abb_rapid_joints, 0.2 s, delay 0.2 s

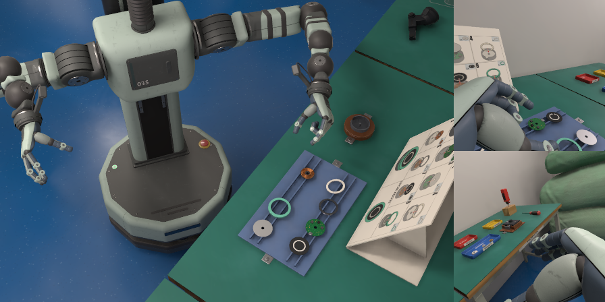R joints 158 94 73 141 73 12 24, 437 -302 1000, 63 63 -45, 72 -69 5, 81, tips 13 -10 103, 18 89 104, 3 90 105, -11 90 102. L joints 147 94 56 118 40 -1 -21, 507 312 949, 41 -75 -53, -91 -36 -18, 31, tips 13 -9 105, 13 -69 105, 5 -37 62, -9 -34 56. Torso joints 523. Base. Camera 1316 -151 2089, -58 18 -80, 31 95 -1
T_ROB_R: MoveAbsJ [158.3,93.7,72.6,140.6,73.4,11.6,23.5], vmax, fine, tool0;
T_ROB_R: g_MoveTo 80.6;
T_ROB_R: Set_thumb [12.5,-10.3,103.3];
T_ROB_R: Set_index [17.8,89.0,104.3];
T_ROB_R: Set_middle [3.3,89.6,105.3];
T_ROB_R: Set_ring [-10.6,89.9,102.2];
T_ROB_L: MoveAbsJ [147.1,93.6,55.7,118.5,39.6,-1.4,-21.4], vmax, fine, tool0;
T_ROB_L: g_MoveTo 31.1;
T_ROB_L: Set_thumb [12.9,-9.3,104.5];
T_ROB_L: Set_index [13.0,-69.3,105.2];
T_ROB_L: Set_middle [4.9,-36.7,62.1];
T_ROB_L: Set_ring [-8.6,-33.5,55.8];
Set_torso [523.4];
Set_base [0.0,0.0,0.0];

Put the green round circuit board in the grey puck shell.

T_ROB_R: MoveAbsJ [158.3,93.7,72.7,140.6,73.4,11.6,23.6], vmax, fine, tool0;
T_ROB_L: MoveAbsJ [140.9,83.1,49.6,110.8,35.7,4.6,-12.2], vmax, fine, tool0;
T_ROB_L: g_MoveTo 28.2;
T_ROB_L: Set_thumb [12.8,-11.5,104.4];
T_ROB_L: Set_index [13.0,-66.3,105.0];
T_ROB_L: Set_middle [4.9,-36.7,62.0];
T_ROB_L: Set_ring [-8.6,-33.5,54.8];
Set_base [0.0,0.1,0.0];
